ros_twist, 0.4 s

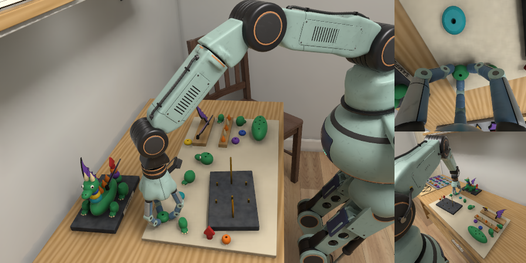R 513 357 29, 1 1 -100, -63 78 0, 28, tips 0 -21 146, 19 11 146, -19 12 146. Base. Camera 243 934 684, 22 -81 -54, -98 -20 -8

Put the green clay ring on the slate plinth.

twist: {linear: {x: -0.093, y: -0.006, z: 0.101}, angular: {x: -0.01, y: 0.01, z: 0.08}}
gripper: {position: 0.013}
thumb: {thumb_x: 0.000, thumb_y: 0.000, thumb_z: 0.000}
index: {index_x: 0.000, index_y: 0.000, index_z: 0.000}
middle: {middle_x: 0.000, middle_y: 0.000, middle_z: 0.000}
cmd_vel: {linear: {x: 0.000, y: 0.000}, angular: {z: 0.000}}
